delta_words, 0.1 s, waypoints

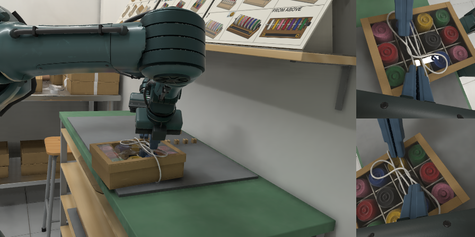R -42 271 854, -11 80 59, 98 0 18, 0. L -75 268 934, -3 81 -58, -100 -1 4, 2. Base. Camera 369, 2 22 97, 100 -9 0

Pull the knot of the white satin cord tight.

R right 3 up 4 near 5 tipnear 1 L right 1 tipaway 0 open 2 B500500500
